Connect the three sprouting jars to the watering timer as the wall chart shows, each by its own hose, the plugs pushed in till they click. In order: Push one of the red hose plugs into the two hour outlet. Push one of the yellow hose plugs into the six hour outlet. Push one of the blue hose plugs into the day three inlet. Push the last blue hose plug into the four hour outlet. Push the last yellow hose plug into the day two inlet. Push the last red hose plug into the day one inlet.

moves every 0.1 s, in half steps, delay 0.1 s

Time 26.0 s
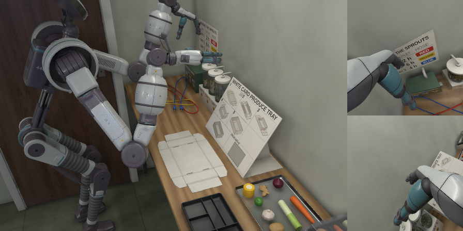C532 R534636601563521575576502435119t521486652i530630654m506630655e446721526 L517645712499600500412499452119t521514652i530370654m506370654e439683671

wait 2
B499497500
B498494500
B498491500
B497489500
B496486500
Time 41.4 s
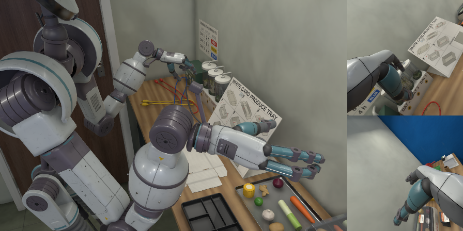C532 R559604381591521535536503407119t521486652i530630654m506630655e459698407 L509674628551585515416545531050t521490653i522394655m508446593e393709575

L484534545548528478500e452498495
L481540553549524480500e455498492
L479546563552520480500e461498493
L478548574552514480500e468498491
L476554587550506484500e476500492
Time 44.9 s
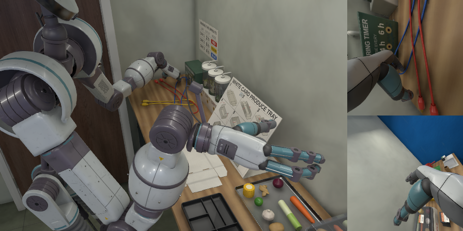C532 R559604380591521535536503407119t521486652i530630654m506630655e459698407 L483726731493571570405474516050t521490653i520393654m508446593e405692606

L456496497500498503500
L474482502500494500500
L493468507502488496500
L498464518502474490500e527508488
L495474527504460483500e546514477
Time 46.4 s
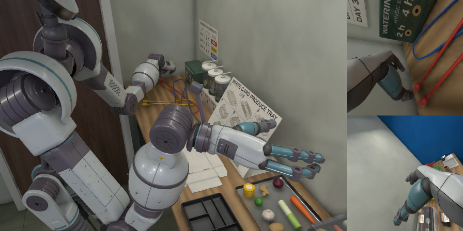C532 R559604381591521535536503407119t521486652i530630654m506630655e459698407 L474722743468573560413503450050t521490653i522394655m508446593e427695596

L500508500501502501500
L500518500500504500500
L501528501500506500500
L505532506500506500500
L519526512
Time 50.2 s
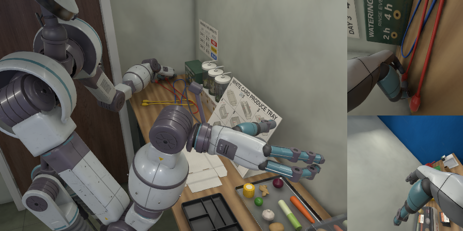C532 R559604380591521535536503407119t521486652i530630654m506630655e459698407 L476733747487573567402503479011t524464633i526419635m508446593e410692605

Li500505500
hold
Lt500499500i500505500
Lt500498500i500505500
Lt500497500
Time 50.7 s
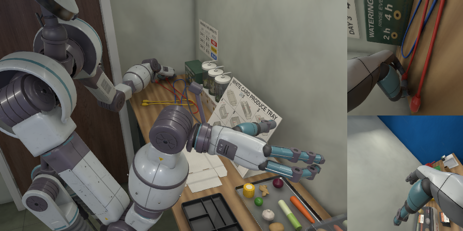C532 R559604380591521535536503407119t521486652i530630654m506630655e459698407 L476732747487573567402503479007t524462633i526423635m508446593e410692605

Lt500496500i500505500
Lt500501500i500505500
Lt501497498i501505498m500500499
Lt502487493i503513493m500500496
Lt503478489i504519488
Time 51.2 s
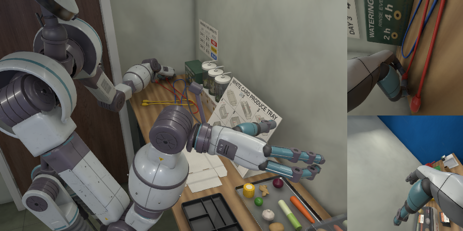C532 R559604380591521535536503407119t521486652i530630654m506630655e459698407 L476732747487573567402503479004t524460633i527426635m508446592e410692605

Lt503477488i504521487m500500496
L499508499t503477488i504522487m501500496
Li503523487m501500496
Lm500500496
Lm500500496
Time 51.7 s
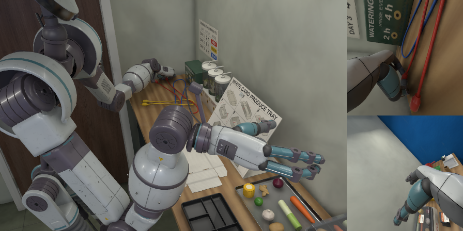C532 R559604380591521535536503407119t521486652i530630654m506630655e459698407 L476732747487573567402503479003t523459633i527426635m509446585e410692605

hold
Lm500500496
L500504500
L500496500
L500482500499502501500t505477488m500499498e503498500
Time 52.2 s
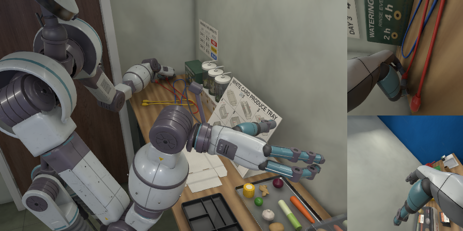C532 R559604380591521535536503407119t521486652i530630654m506630655e459698407 L476732747487573567402503479003t523459633i527426636m509446580e410692605

L501466499500504500500t505478489i504521487
L506448492501512504500t504482491i503518489m500499498
L508440482502520509500t503486494i502514492m500499497
L514434477506530513500t503489495i502512493m500499498
L518436470506538516500t503486494i502514492m500499500e459484524
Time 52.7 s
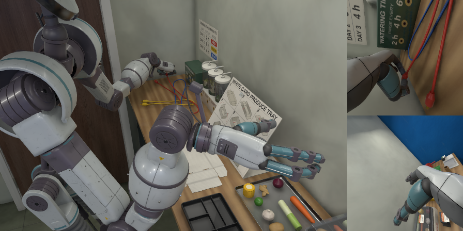C532 R559604381591521535536503407119t521486652i530630654m506630655e459698407 L478719744493571570400498492004t524459633i527426636m509444577e405691608

L523440466506544519500t503483492i503516491m500500501
L526446463506548522500t503481490i503518489
L526452463506552522500t504479489i504520487m500500501
L527462462506552522500t504476487i505522486m500500501
L529472463506552522500e477464537
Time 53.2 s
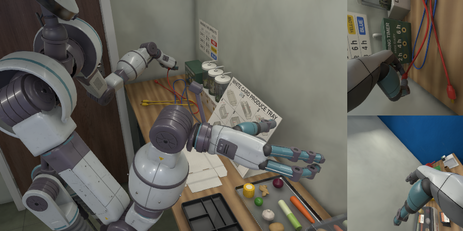C532 R559604381591521535536503407119t521486652i530630654m506630655e459698407 L485706735510566575407479532004t524459633i527426636m509444578e394684616

L530482465506552522500e487464536
L531490466506552522500e493462536
L531498466506552522500
L531508466506552522500
L531520466506552522500
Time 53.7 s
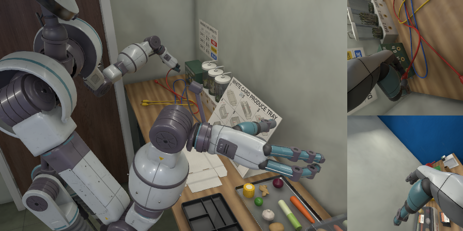C532 R559604381591521535536503407119t521486652i530630654m506630655e459698407 L494704726531565570436460565004t524459633i527426636m509444578e392675624

L533526467506552522500
L532530470508548520500
L528530474506542519500
L524528478504534516500
L518518487501524510500
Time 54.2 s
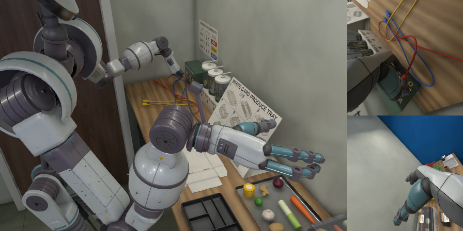C532 R559604381591521535536503407119t521486652i530630654m506630655e459698407 L502711718545567559473447581004t524459633i527426636m509444578e395667631

L510514491501514504500
Lt504480490i504519488m500500499
Lt503484492i503516491m500499498
L500498500499500501500t502488494i502512493
Lt502490495i502511494m500500499
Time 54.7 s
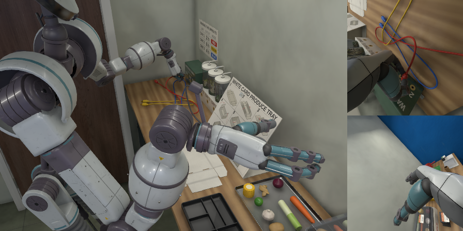C532 R559604381591521535536503407119t521486652i530630654m506630655e459698407 L504713717547568556479447582005t524459633i527426636m509443577e397666632

Lm500501501
hold
L500502500
L500508506501500499500
L501516516501502499500
L503530530502504496500
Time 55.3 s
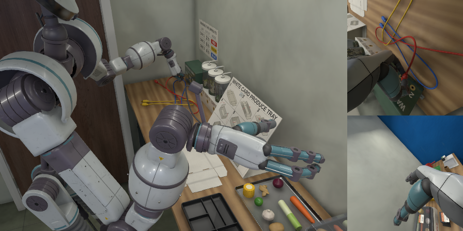C532 R559604381591521535536503407119t521486652i530630654m506630655e459698407 L504714718547568556479446582004t524460633i527426636m509444578e398666632

L504538543502504493500
L507542543502504493500t502488495i502512494m500500501
L510532534502504496500t502485493i502514492
L512518522t503483492i503516490
L509508510t503481491i504518489
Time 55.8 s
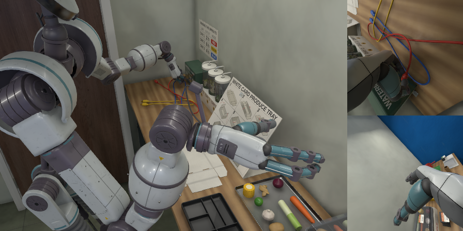C532 R559604381591521535536503407119t521486652i530630654m506630655e459698407 L506722727553565555480447582004t524460633i527426636m509444578e406664633

hold
Lt502485493i503514492m500500498
Lt502489495i502511494
Lm500500499
Lm500500501
